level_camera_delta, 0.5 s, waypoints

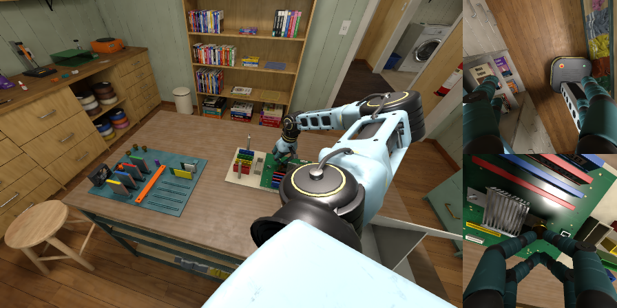R 231 583 566, -2 100 9, -99 0 -15, 7, tips 17 -12 130, 19 11 130, -19 5 130, -19 -4 130. L -409 430 -232, 0 100 0, 58 0 82, 112, tips 19 66 131, 19 -66 131, -19 -66 131, -19 66 131. Base. Head -55 44. Camera 661, 0 70 72, 100 0 0

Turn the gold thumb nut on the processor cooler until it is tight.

R501503497499511500493t501534474i500455457m500456453r500544452 L500500500 B500500500
